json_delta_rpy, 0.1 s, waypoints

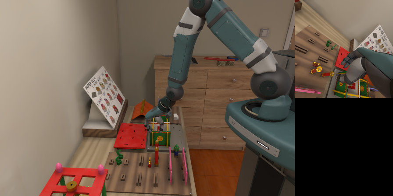R 324 -332 173, -16 -1 -99, 74 -67 -11, 34, tips 15 23 124, 21 71 125, 4 71 125. Base. Camera 642 480 745, -30 -86 -42, -94 33 -1

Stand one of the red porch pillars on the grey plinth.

{"arm": {"position": {"x": 11.8, "y": 47.8, "z": -13.7}, "rotation": {"roll": 5.7, "pitch": -12.5, "yaw": -16.0}, "thumb": {"thumb_x": 0.1, "thumb_y": -0.3, "thumb_z": 0.0}, "index": {"index_x": 0.0, "index_y": 0.1, "index_z": 0.0}, "middle": {"middle_x": 0.0, "middle_y": 0.2, "middle_z": 0.1}}, "base": {"forward": 0.4, "left": 0.0, "turn_left": 0.0}}
